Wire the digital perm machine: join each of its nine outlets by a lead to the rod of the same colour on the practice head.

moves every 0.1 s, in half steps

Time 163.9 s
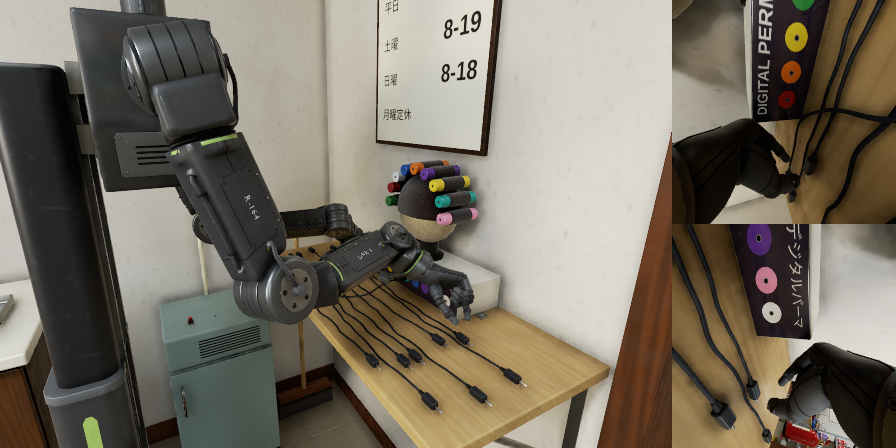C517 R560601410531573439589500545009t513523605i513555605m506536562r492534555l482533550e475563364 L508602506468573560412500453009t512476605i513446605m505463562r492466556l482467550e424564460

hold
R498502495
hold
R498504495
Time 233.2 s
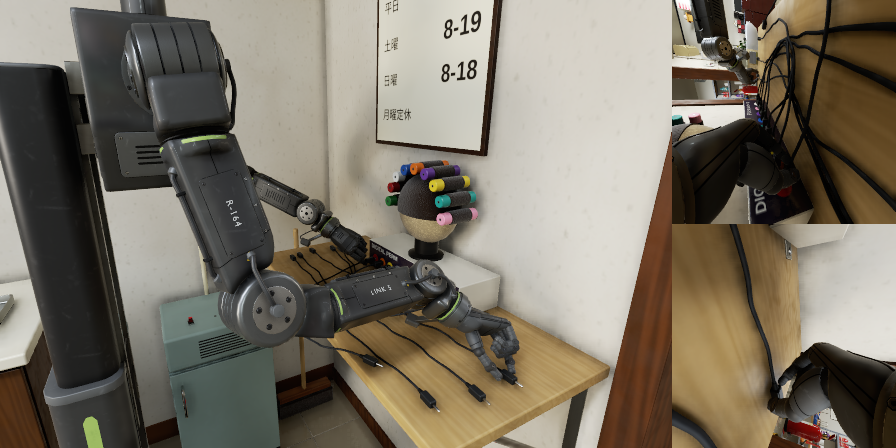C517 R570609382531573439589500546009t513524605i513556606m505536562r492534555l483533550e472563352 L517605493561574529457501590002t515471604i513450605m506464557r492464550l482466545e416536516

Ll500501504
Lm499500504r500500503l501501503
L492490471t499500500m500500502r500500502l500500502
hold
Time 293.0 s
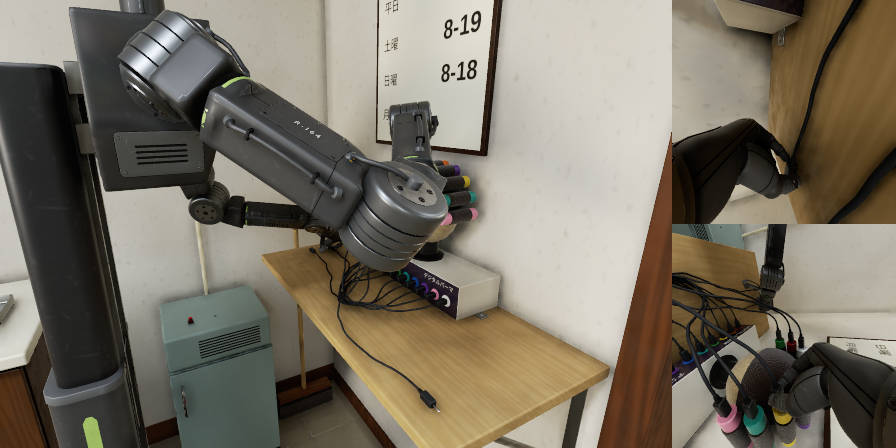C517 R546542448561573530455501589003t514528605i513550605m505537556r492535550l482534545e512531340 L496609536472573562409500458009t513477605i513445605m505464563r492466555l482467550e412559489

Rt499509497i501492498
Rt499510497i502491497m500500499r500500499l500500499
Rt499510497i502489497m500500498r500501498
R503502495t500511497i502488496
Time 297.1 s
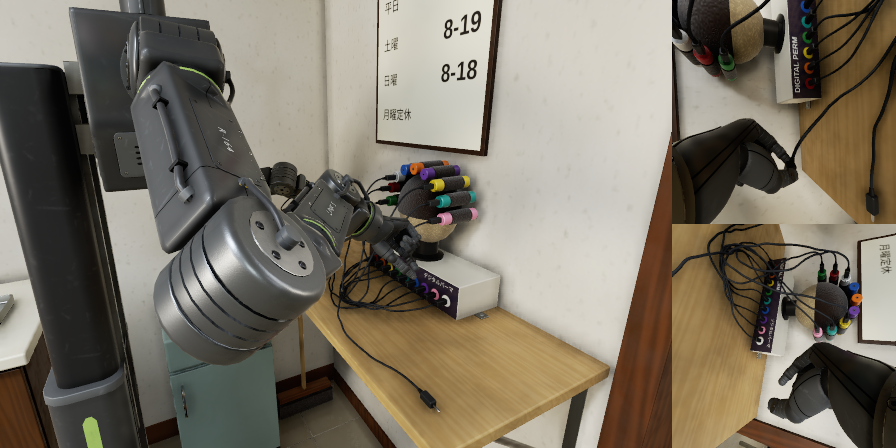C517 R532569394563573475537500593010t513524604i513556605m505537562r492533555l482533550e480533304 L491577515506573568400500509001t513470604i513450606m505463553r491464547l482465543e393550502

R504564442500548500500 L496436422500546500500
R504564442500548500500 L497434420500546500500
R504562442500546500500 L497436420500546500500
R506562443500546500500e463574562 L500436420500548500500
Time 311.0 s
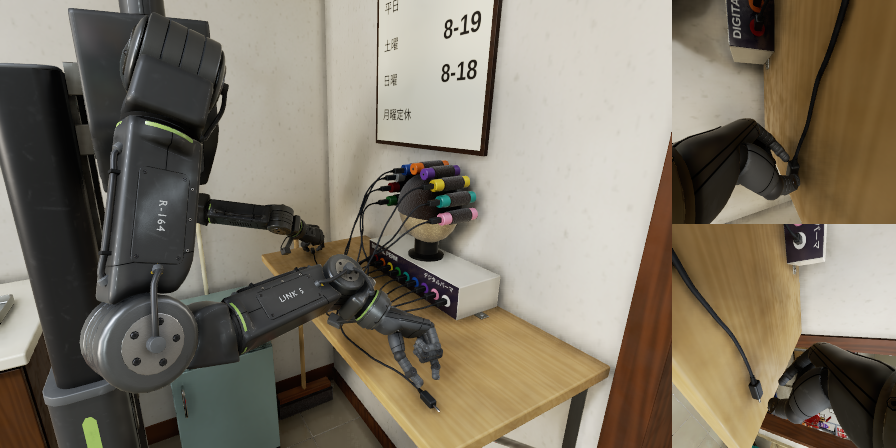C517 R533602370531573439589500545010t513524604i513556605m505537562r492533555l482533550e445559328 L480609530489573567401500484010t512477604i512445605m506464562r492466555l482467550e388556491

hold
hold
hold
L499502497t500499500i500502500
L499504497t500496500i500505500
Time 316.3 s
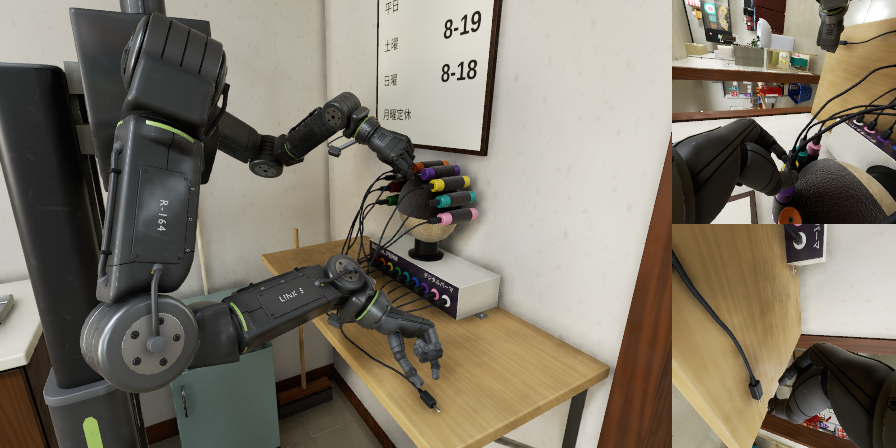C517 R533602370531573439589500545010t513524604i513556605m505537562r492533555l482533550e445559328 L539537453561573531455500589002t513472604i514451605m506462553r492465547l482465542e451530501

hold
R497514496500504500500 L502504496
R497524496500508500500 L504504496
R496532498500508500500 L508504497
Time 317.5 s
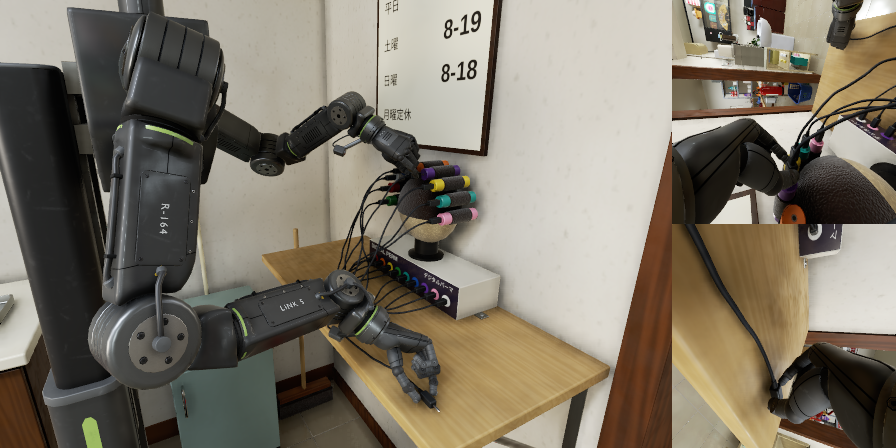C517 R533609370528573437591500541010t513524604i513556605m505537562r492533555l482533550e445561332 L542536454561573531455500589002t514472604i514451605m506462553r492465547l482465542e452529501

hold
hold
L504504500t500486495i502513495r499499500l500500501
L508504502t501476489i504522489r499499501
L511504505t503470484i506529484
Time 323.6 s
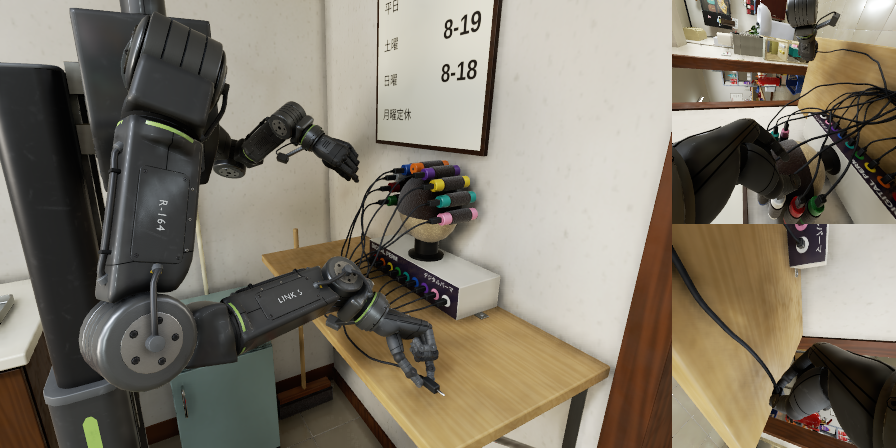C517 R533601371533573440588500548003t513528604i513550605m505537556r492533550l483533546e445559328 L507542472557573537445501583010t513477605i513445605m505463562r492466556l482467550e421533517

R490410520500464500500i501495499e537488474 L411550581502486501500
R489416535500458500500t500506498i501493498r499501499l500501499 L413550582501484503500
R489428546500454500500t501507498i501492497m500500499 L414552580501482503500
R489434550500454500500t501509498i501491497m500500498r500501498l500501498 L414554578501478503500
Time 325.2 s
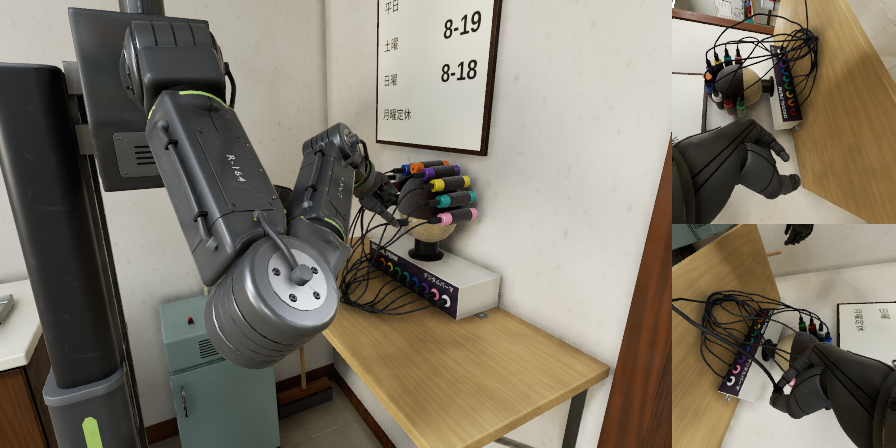C517 R525550416568573503495501600002t513529604i513550605m505538553r492536547l482535543e483544317 L466574508527573563408500540010t513477605i513445605m505463562r492466556l482467550e372513522

R470430597502454501500e635478616
R474430598502454501500e639456620
R486440605502458501500e627448630
R503450611502462501500e603460643 L498502495500500500500
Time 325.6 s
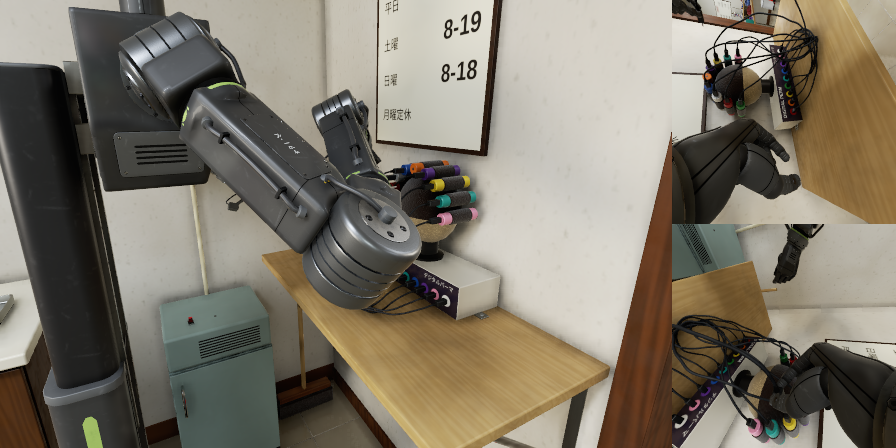C517 R521538435565573521468501595002t513529604i513550605m505538553r492536547l482535543e503536330 L466574508527573563408500540010t513477605i513445605m505463562r492466556l482467550e372513522

R524464614502470501500
R542476614504476502500
R556488599
R564498578502492501500
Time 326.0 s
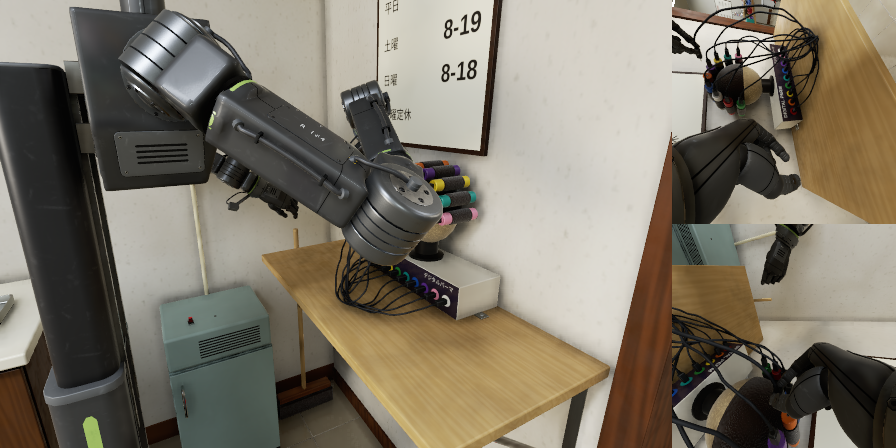C517 R528534455561574529456501590002t513529604i513550605m505538553r492536547l482535543e513532348 L466574508527573563408500540010t513477605i513445605m505463562r492466556l482467550e372513522

R557502553 L497502492
R544504533
R525502517503500499500
hold
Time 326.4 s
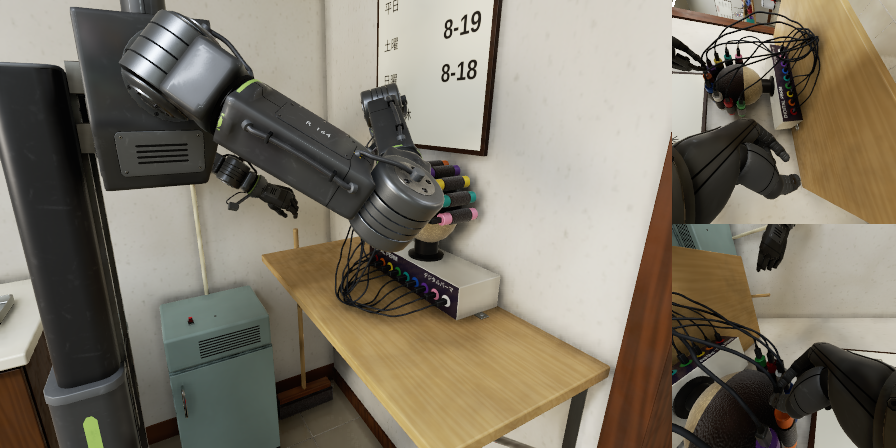C517 R535535462561574530455501589002t513529604i513550605m505538553r492536547l482535543e515531355 L466574508527573563408500540010t513477605i513445605m505463562r492466556l482467550e372513522

Rt501508497i501492497
Rt501505499i501495499m500499501
Rm500499502r500499501l501499501
Rr500499502
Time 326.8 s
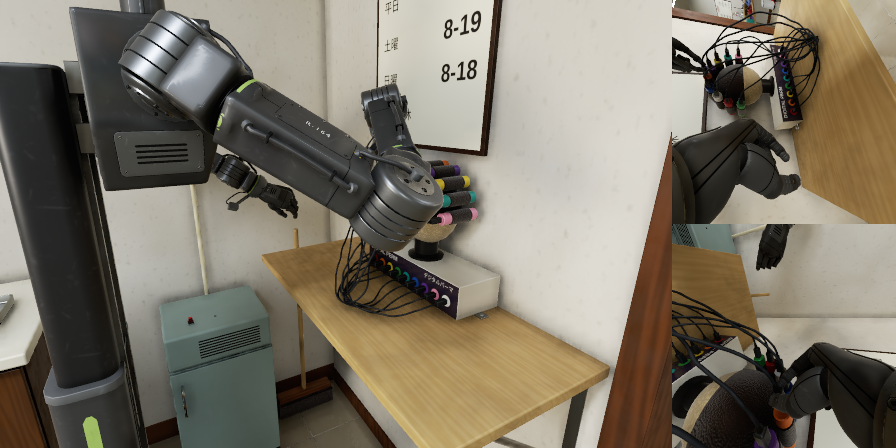C517 R535535462561573530455501589003t513528605i513550606m505537554r492535548l482535544e515531355 L466574508527573563408500540010t513477605i513445605m505463562r492466556l482467550e372513522

Ri501494498m500500502l501499502
hold
R501500494
hold
hold
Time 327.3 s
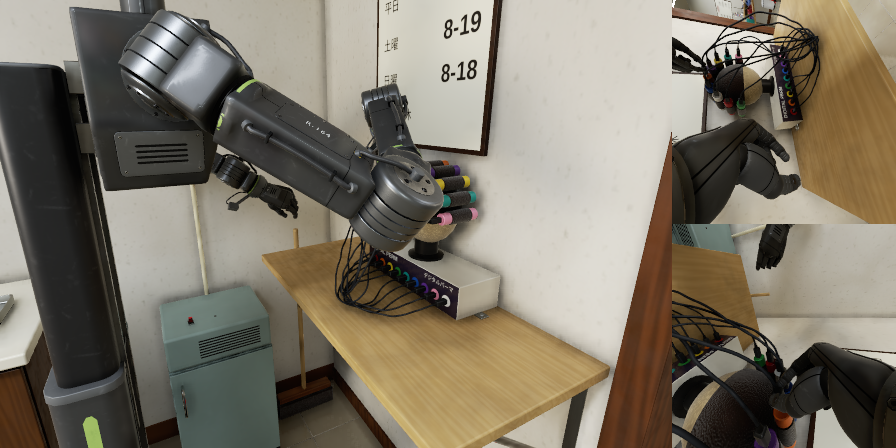C517 R536535462561573530455501589003t513528605i514550606m505537555r492535549l482534545e515531355 L466574508527573563408500540010t513477605i513445605m505463562r492466556l482467550e372513522

R500502491
R499504488
R501504489
R504502493
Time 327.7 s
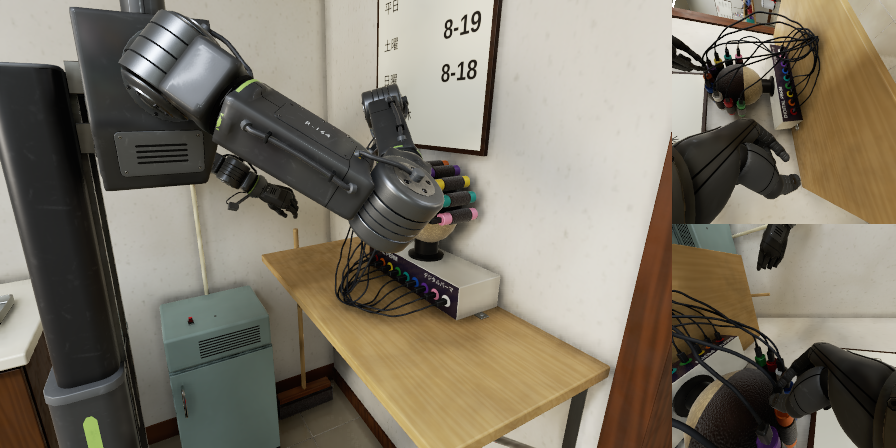C517 R536535461561573530455500589003t513528605i514550606m505537555r492535549l482534545e515531354 L466574508527573563408500540010t513477605i513445605m505463562r492466556l482467550e372513522

R506502496
R509502500
R509502500
R509500500
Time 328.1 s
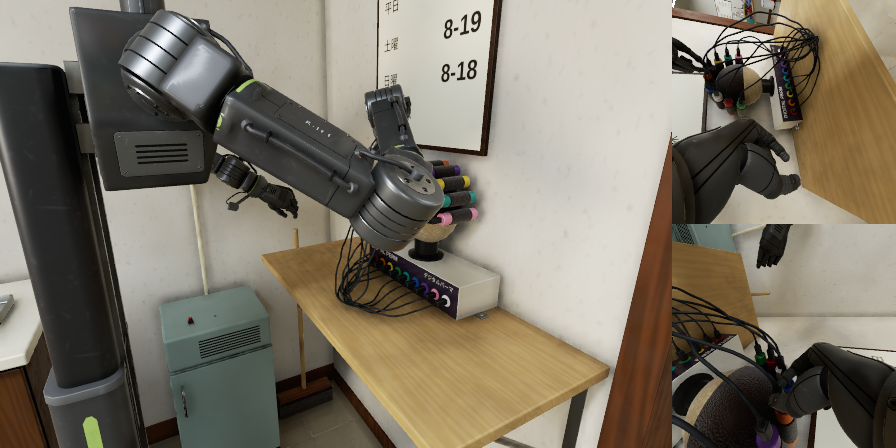C517 R537535462561573530455501589003t514528605i514550606m505537555r492535549l482534545e515531355 L466574508527573563408500540010t513477605i513445605m505463562r492466556l482467550e372513522

R508498502
R507498504t500507498i501493498
R507500504t499508497
Rt499509497i501491497m500500499r500501499l500500499
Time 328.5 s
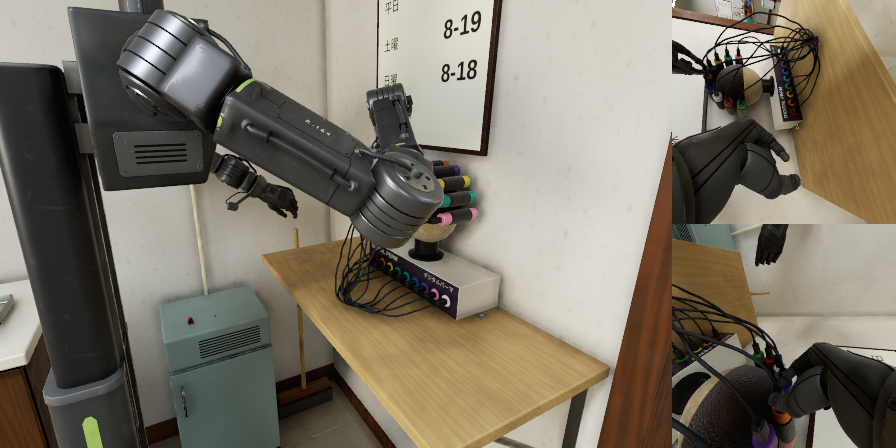C517 R538535463561573530455501589002t514529604i514550606m505537555r492535549l482534545e516530356 L466574508527573563408500540010t513477605i513445605m505463562r492466556l482467550e372513522

Rt499510497i501490497m500500498r500501498
Rt499511497i501488496l500500498
Rt499511496l500501499
Rt499515495i502485494
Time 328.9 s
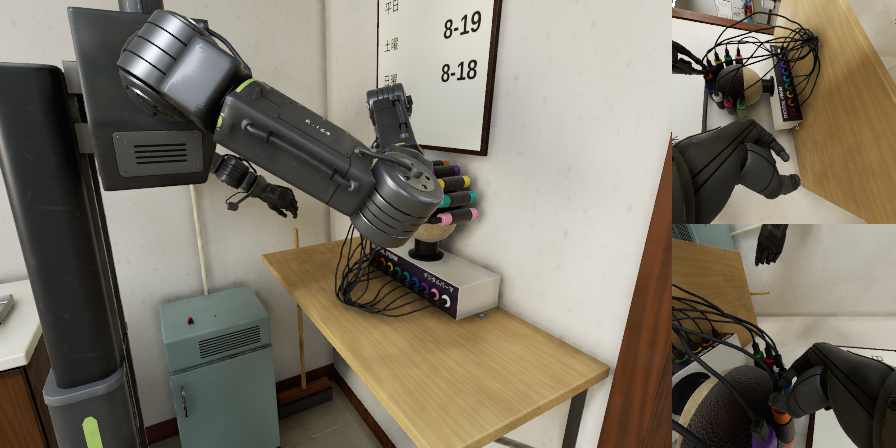C517 R538535463561573530455501589002t514529604i513549605m506537554r492536548l482535543e516530356 L466574508527573563408500540010t513477605i513445605m505463562r492466556l482467550e372513522

R506502496t501525489i505476488
R510504498t503531484i507470482
R513504500
R516504499t502531483i506470482
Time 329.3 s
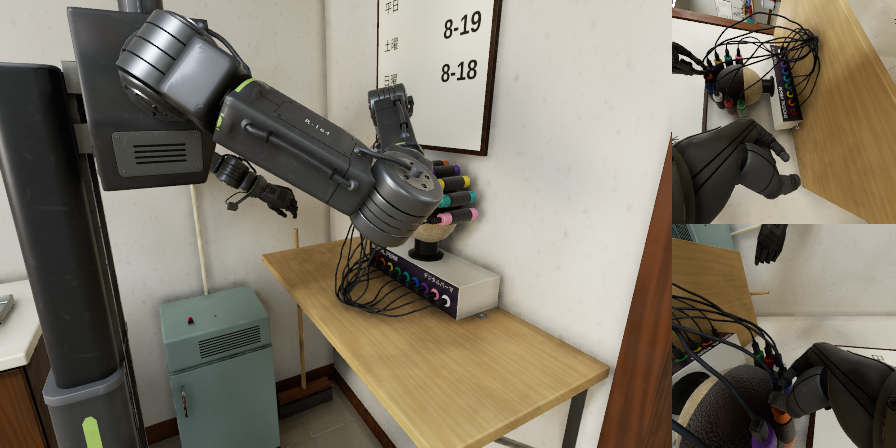C517 R538535463561573530455500589001t515530604i513549605m506537554r492536548l482535543e516530357 L465574508527573563408500540010t513477605i513445605m505463562r492466556l482467550e372513522

R518504500m500501499
R522504500l500500499
R523504503
R520504501
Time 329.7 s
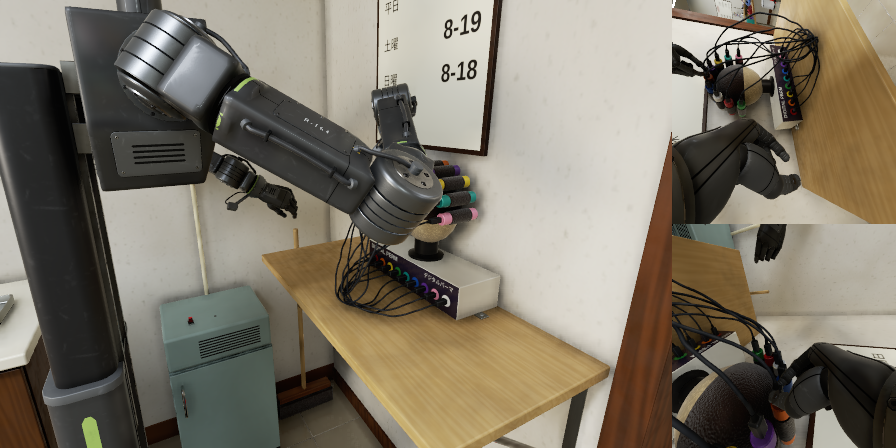C517 R540534464561573530455501589001t515530604i514549605m506538553r492536547l482535543e516529357 L465574508527573563408500540010t513477605i513445605m505463562r492466556l482467550e372513522

hold
R518506500
Rt500529485i506469482r500500499
hold
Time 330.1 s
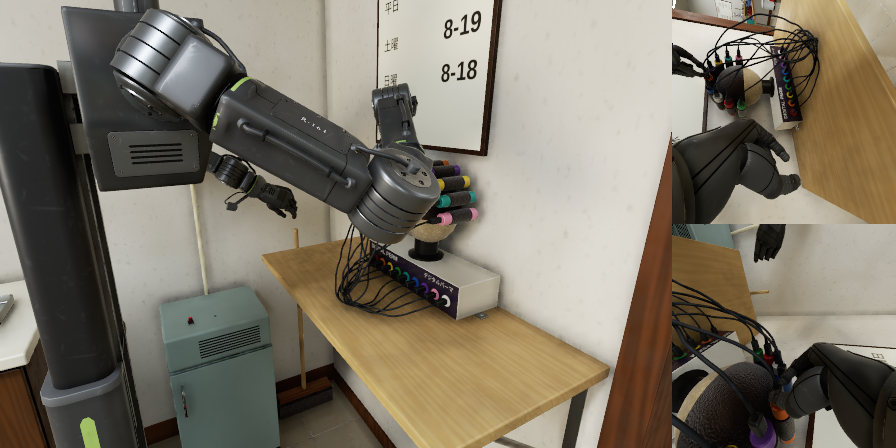C517 R540534464561574531455500589000t515531603i514550605m506538553r492536547l482535542e516529357 L465574507527573563408500540010t513477605i513445605m505463562r492466556l482467550e372513521

Rt502530484
Rt501523489i504475488
R512504495t500508497i501491497
R504502493t500499500i500501500
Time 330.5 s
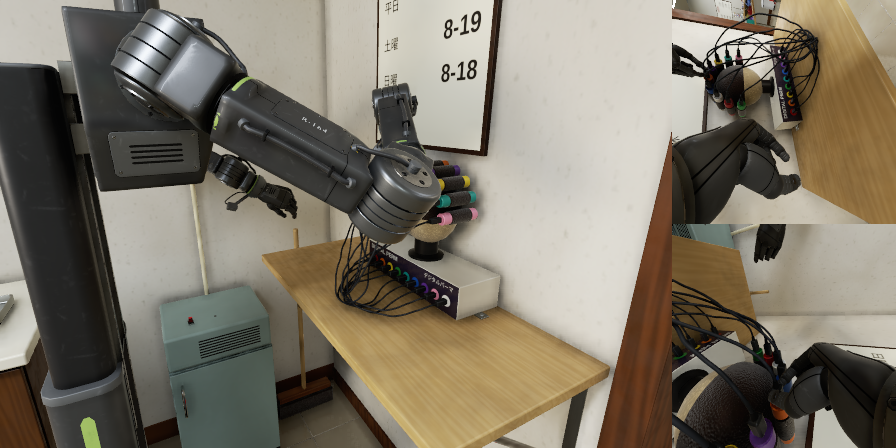C517 R540534464561573531455501589001t516530604i514551606m506538553r492536547l482535542e516529357 L465574508527573563408500540010t513477605i513445605m505463562r492466556l482467550e372513521

R500502491t499499500i500501500
R494502490t499498500i500501500
R474492480t499499500i500502500
R454484462t500497500i500504500
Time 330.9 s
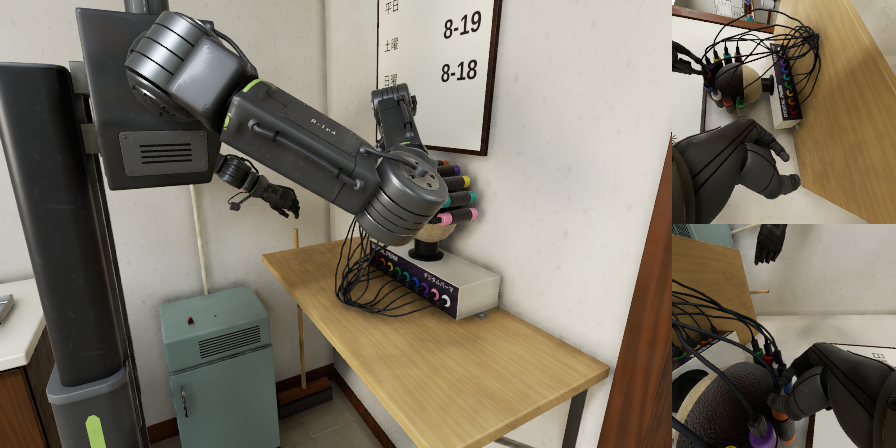C517 R539534463561573530455501589005t516527604i514553606m506538553r492536547l482535542e516530357 L467574509527573562408500540010t513477605i513445605m505463562r492466556l482467550e372513522

R438482436502502501500i500503500
R439490416502506501500t500498500i500501500m500500501r500500501l500500501
R459510399502510501500t498498500i499500500m500499504r500499503l500499503
R482530388500512500500m500500505r500498506l501497504
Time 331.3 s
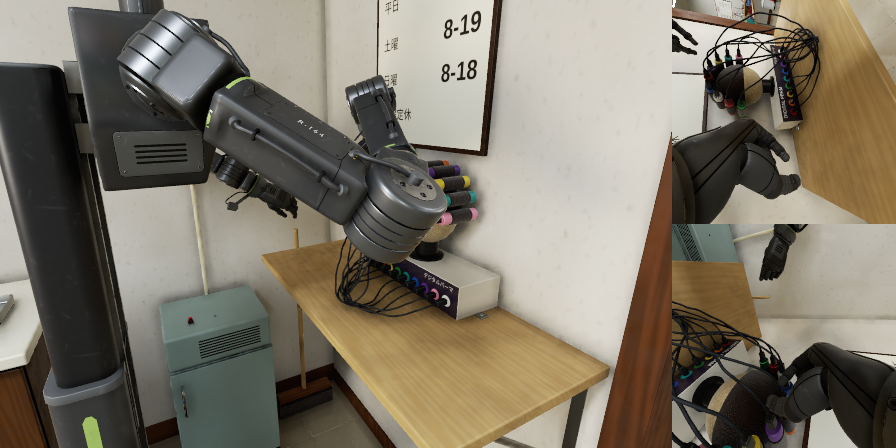C517 R529533449562573529458500591009t515525604i513555606m506538555r492535549l481534544e514531345 L466574508527573563408500540010t513477605i513445605m505463562r492466556l482467550e372513522

R498546383499514502500t498499501m500500505l500499504
R506552380499516502500m500500502r500500503l500500502
R509556377499518502500m500498504r500500503l500500501
R510556376500518500500t499500500m500499504r500500502l500500501
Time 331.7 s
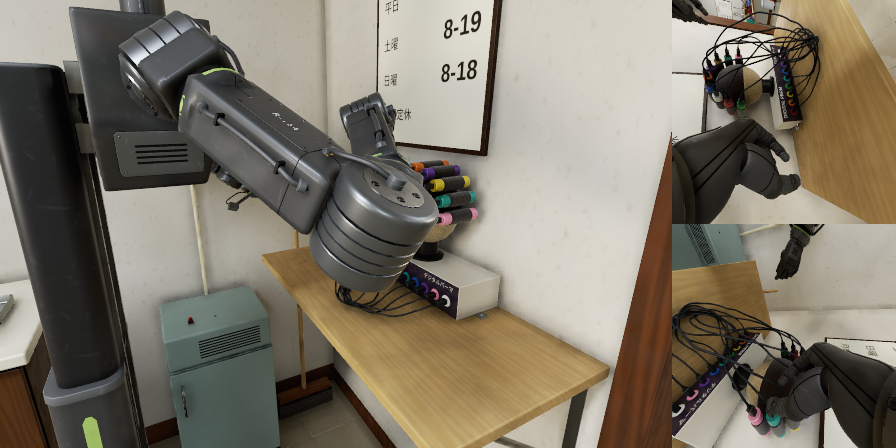C517 R530541428564573523467500594009t514524605i513555606m506537560r492534554l482533547e505528323 L466574508527573562408500540010t513477605i513445605m505463562r492466556l482467550e372513522

R510556376500518500500
R511558374500520500500r500500501l500500501
R509560373500526500500r500500501l501499502
R508562372500532500500
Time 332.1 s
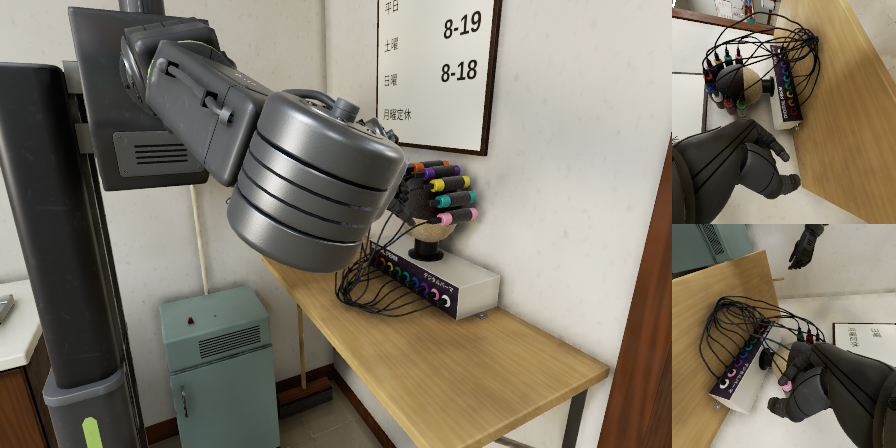C517 R531551408566573515479500598009t513524605i513555606m506537562r492534555l482533549e494515303 L466574508527573562408500540010t513477605i513445605m505463562r492466556l482467550e372513522

R501560380498538499500
R496558386498542499500l500500501
R493556392500548500500
R492556394502552501500
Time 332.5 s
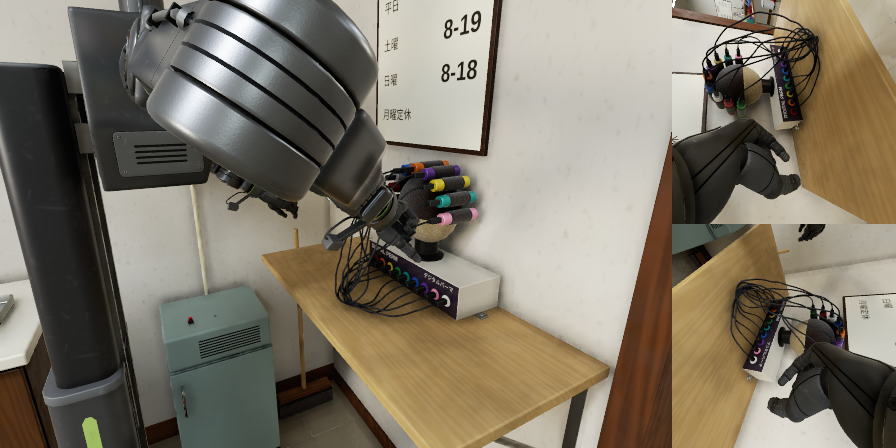C517 R531561391567574498501501600009t513524605i513555606m506537562r492534555l482532550e488501295 L466574508527573562408500540010t513477605i513445605m505463562r492466556l482467550e372513522

R493556396501550498500
R493556401501544498500
R495556424499530497500e451590496
R495552451501518498500e441612498
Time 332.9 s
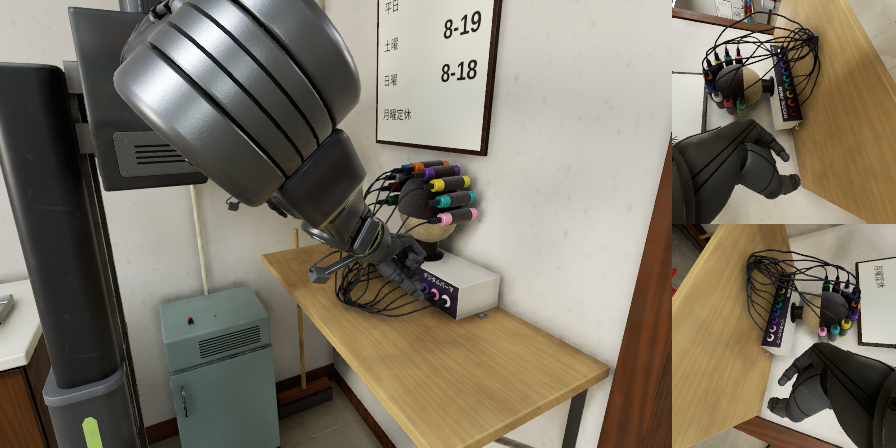C517 R531571380566573484522501597009t513524605i513555606m506537562r492534555l482532550e485501294 L466574508527573562408500540010t513477605i513445605m505463562r492466556l482467550e372513522

R494536468
hold
R497504479
hold
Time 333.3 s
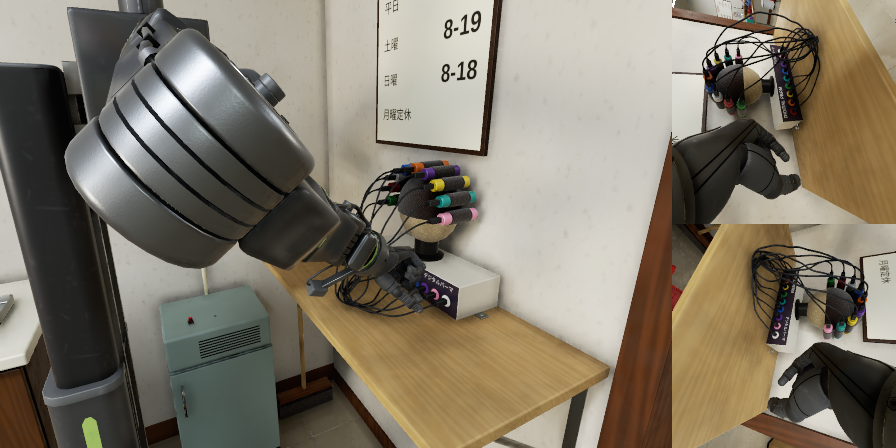C517 R530574379566573483524501597009t513524605i513555606m506537562r492534555l482532550e479509293 L466574508527573563408500540010t513477605i513445605m505463562r492466556l482467550e372513522

hold
hold
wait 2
R496500480
hold
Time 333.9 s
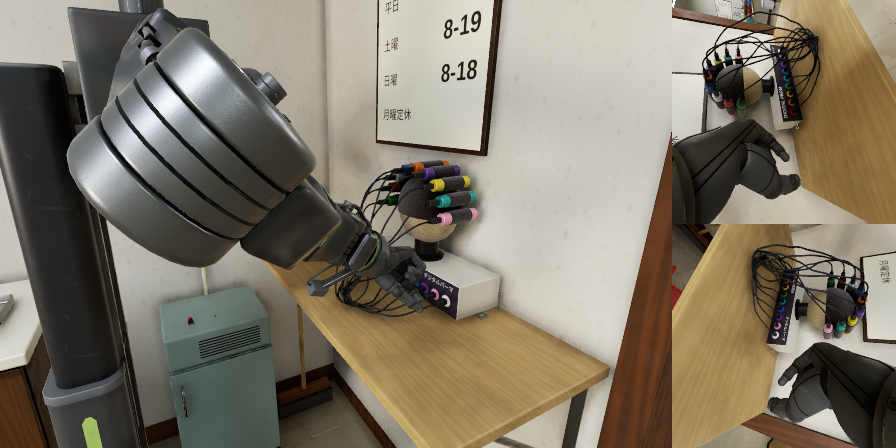C517 R530574379566573483524501597009t513524605i513555606m506537562r492534555l482532550e479509293 L466574508527573563408500540010t513477605i513445605m505463562r492466556l482467550e372513522

hold
hold
hold
hold
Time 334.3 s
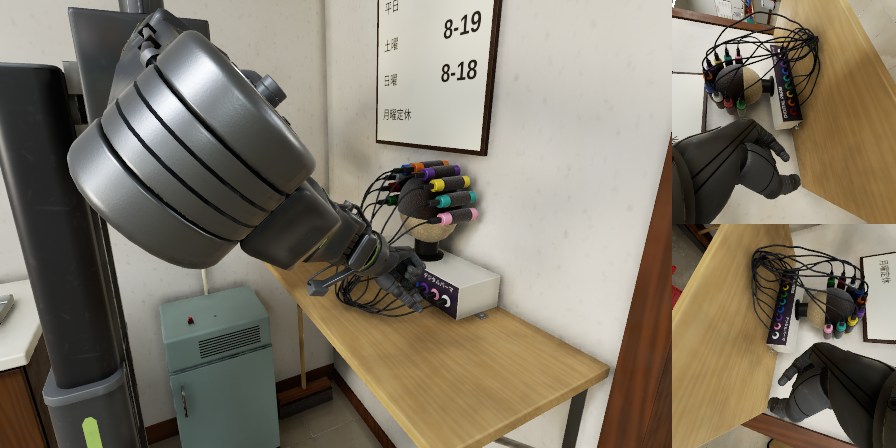C517 R530574379566573483524501597009t513524605i513555606m506537562r492534555l482532550e479509293 L466574508527573563408500540010t513477605i513445605m505463562r492466556l482467550e372513522

hold
hold
hold
hold
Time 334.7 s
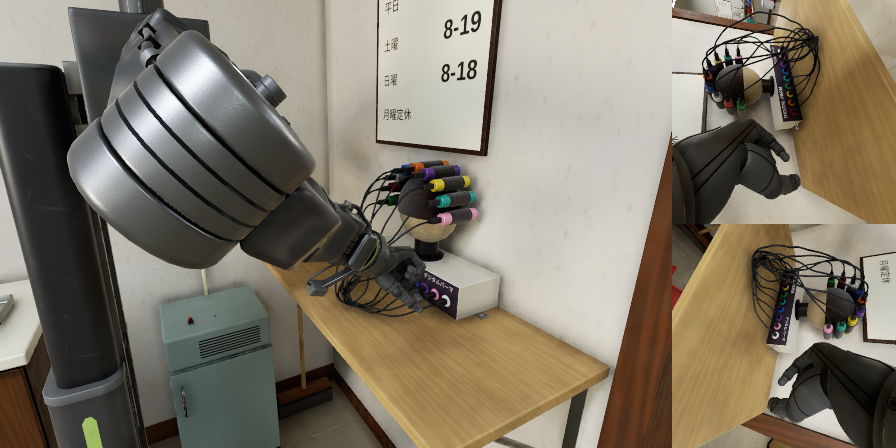C517 R530574379566573483524501597009t513524605i513555606m506537562r492534555l482532550e479509293 L466574508527573563408500540010t513477605i513445605m505463562r492466556l482467550e372513522

done
